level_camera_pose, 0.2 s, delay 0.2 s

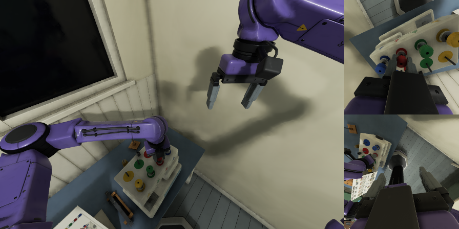R 159 199 261, 0 100 0, 100 0 3, 94. L -61 510 256, 0 100 0, -94 0 -35, 27. Base. Camera 1520, 0 68 73, 100 0 0
R540550315500600500600500503094 L485627314500600500406500465027 B500500500

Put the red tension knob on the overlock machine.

L485628314500600500422500563000
